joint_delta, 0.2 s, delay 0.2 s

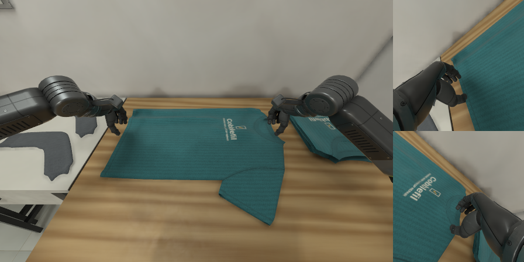R joints 71 55 -45 107 54 -86 39, 564 -291 92, 1 0 -100, 100 0 1, 44, tips 15 17 124, 21 77 125, 4 77 126, -12 77 122, -28 79 109. L joints 111 61 -98 107 67 -64 52, 566 284 91, 2 0 -100, -100 0 -2, 44, tips 15 -17 124, 21 -77 125, 4 -76 126, -12 -76 122, -28 -79 109. Torso joints 180. Base. Head 0 35. Camera 165 0 464, 71 0 -70, 0 -100 0

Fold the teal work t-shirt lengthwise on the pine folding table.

R419581518633501520572499t500500500i500501500m500500500l500499500 L485573483629449491565499t500500500i500500500m500500500l500500501 B500500500 E500500
